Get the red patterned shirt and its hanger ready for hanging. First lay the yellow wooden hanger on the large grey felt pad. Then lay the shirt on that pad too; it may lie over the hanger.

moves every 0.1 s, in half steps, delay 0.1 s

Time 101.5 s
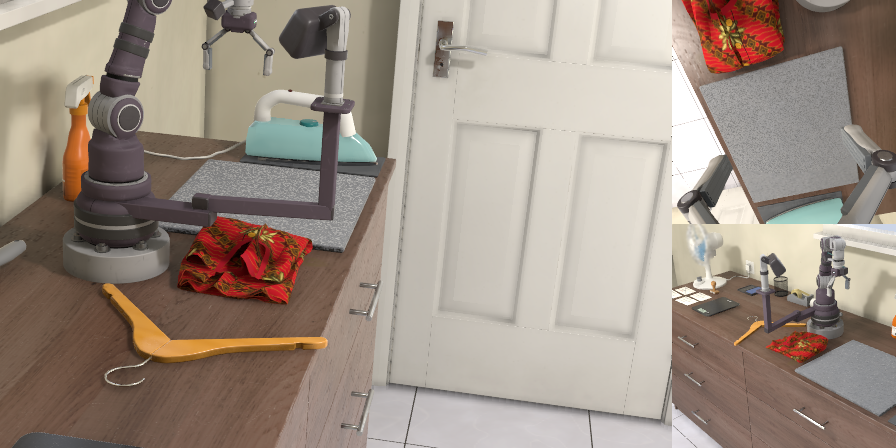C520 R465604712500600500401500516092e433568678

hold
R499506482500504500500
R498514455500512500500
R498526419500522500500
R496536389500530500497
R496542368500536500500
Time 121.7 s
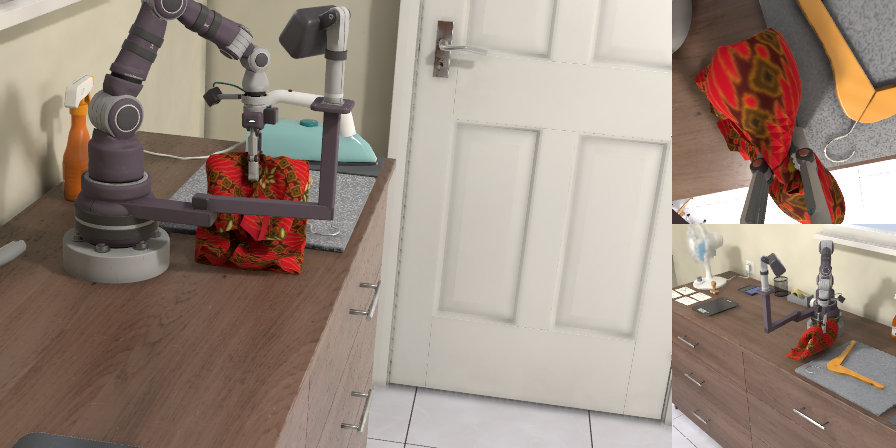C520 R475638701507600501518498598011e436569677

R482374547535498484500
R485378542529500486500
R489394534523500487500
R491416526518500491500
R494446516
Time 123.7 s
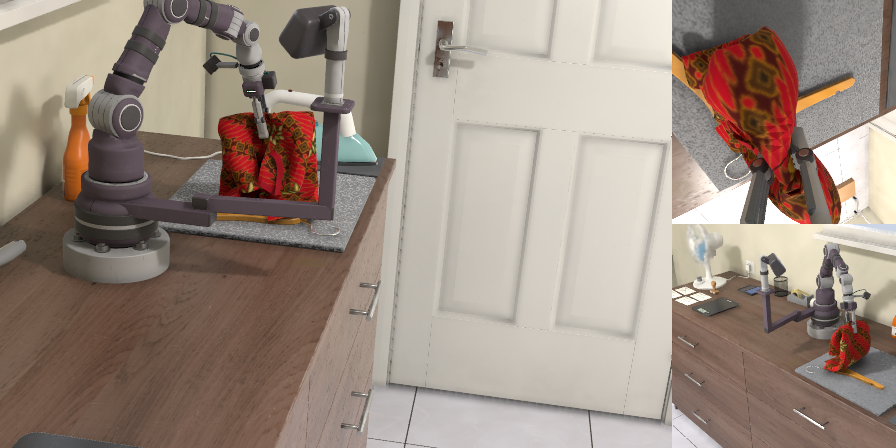C520 R476635736520594529515468594011e439573686

R513586577507500496500
R512586571508498498500
R510586566508500498500
R510584559508500498500
R508576550
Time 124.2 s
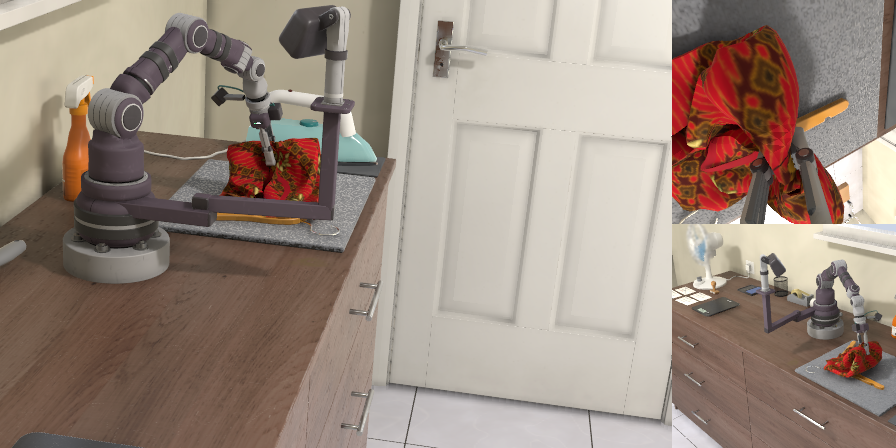C520 R479652752521592532515465592011e445587699

R507564540504498499540
R503544524502498499540
R503524512502500499540
R501510504502500499540
R501504502502500499536
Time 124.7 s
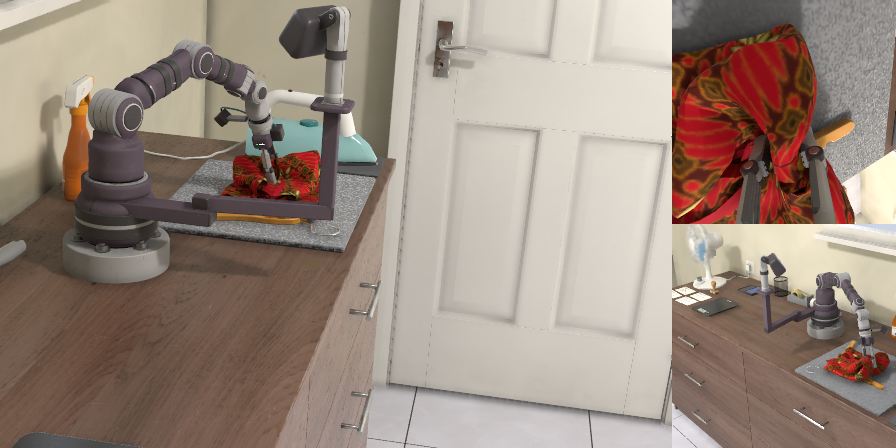C520 R480662758522591534514463592031e447599705

hold
hold
hold
hold
hold
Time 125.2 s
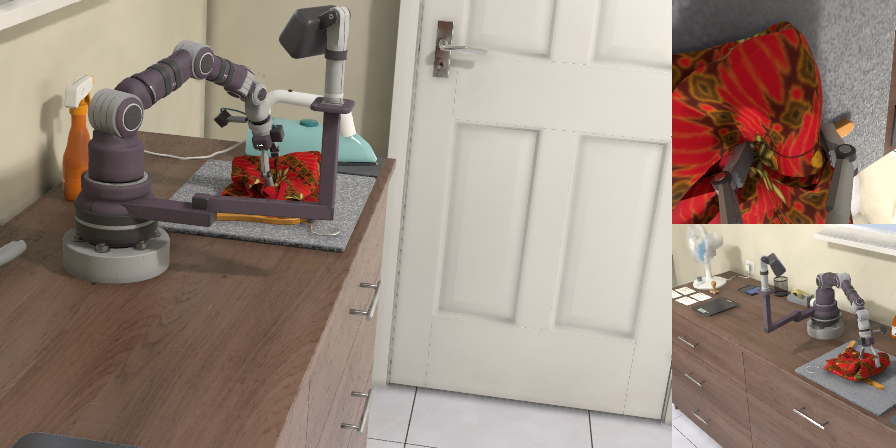C520 R480663758522591534514462592060e447599705

hold
hold
R499472496
R495444489
R488412480
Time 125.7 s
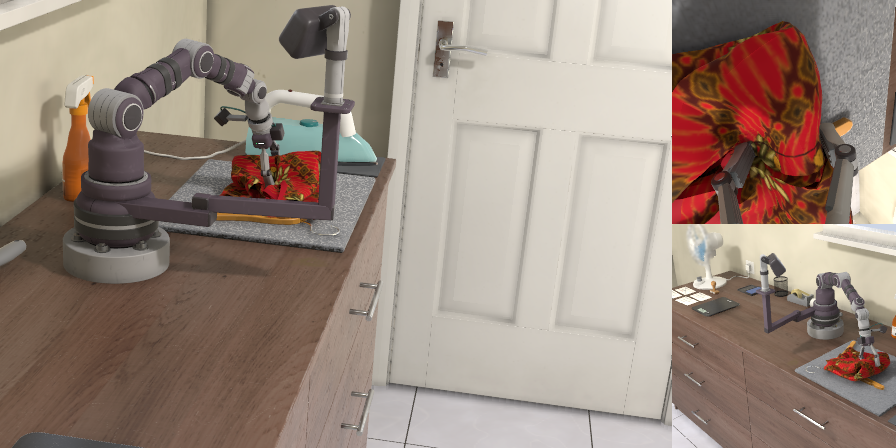C520 R480659757522591534514462592060e447596704

R481396470
R474388459
R469388450
R470402452
R475422461
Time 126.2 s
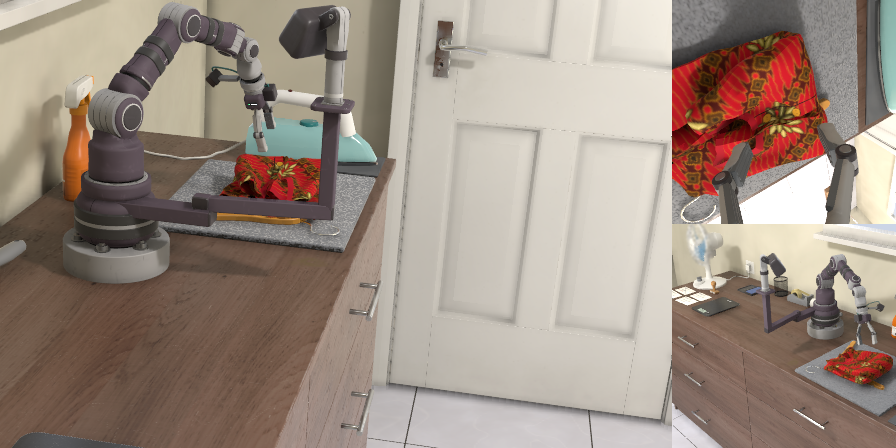C520 R476640750522591535514462591060e442582697

R483452476
hold
hold
R499498498
hold
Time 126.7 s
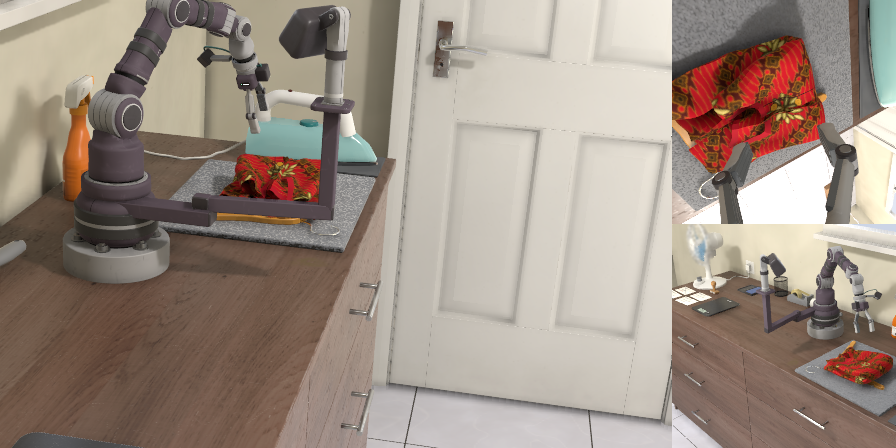C520 R473632746522591535514462592060e439575691

hold
hold
hold
hold
hold
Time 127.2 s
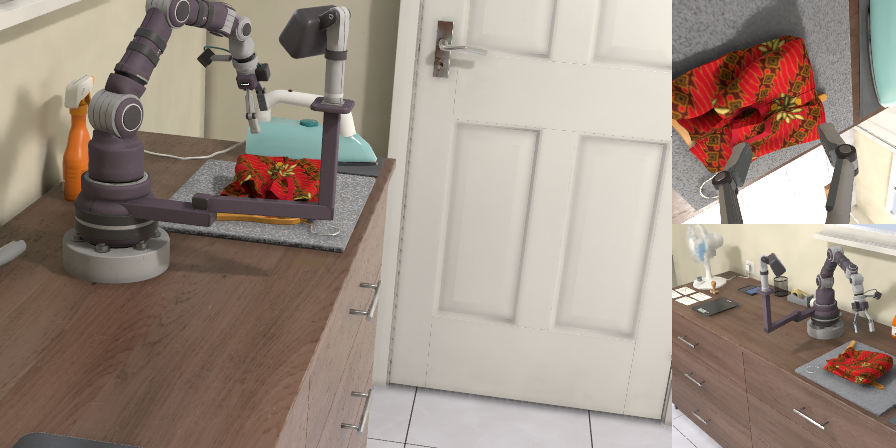C520 R473632746522591534514462592060e439575691

hold
hold
hold
hold
hold
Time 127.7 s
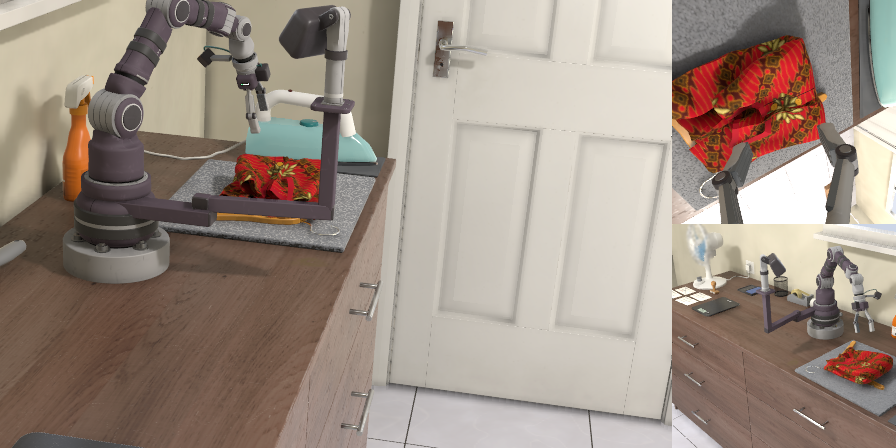C520 R473632746522591534514462592060e439575691

done
